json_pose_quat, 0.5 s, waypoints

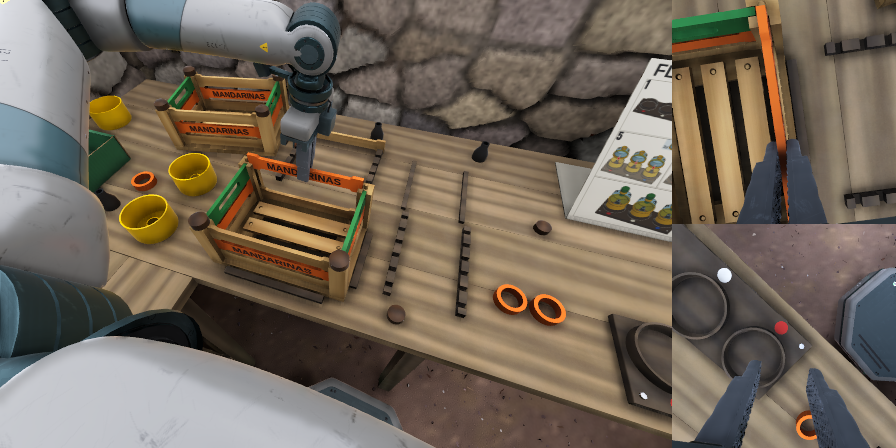R 385 -440 217, 0 0 -100, -65 76 0, 46. L 506 269 134, -1 14 -99, 100 10 0, 7. Base. Head 24 53. Camera 122 28 559, 54 24 -80, 40 -92 0
{"right": {"position": [0.385, -0.440, 0.217], "rotation": [0.001, -0.344, 0.939, 0.001], "gripper": 0.046}, "left": {"position": [0.506, 0.269, 0.134], "rotation": [0.052, -0.669, -0.739, -0.048], "gripper": 0.007}, "base": [0.000, 0.000, 0.000], "head": [0.412, 0.932]}

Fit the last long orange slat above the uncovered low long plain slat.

{"right": {"rotation": [0.000, -0.344, 0.939, 0.001]}, "left": {"position": [0.507, 0.270, 0.076], "rotation": [0.053, -0.670, -0.739, -0.048], "gripper": 0.000}}
